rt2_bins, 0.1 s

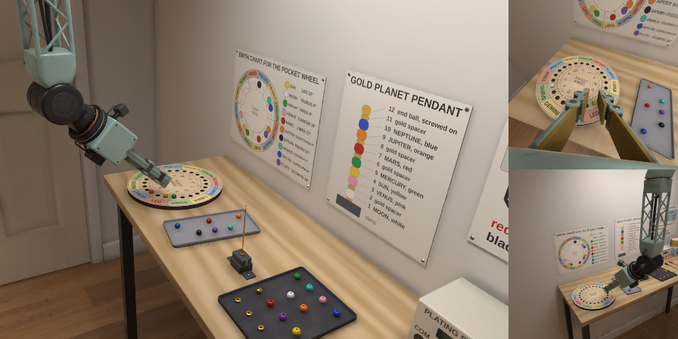R 715 392 76, 70 15 -70, 21 -98 0, 23. Base. Camera 346 -567 564, 52 75 -41, 84 -54 8

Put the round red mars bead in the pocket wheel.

0 135 111 128 128 129 122 222 128 128 128
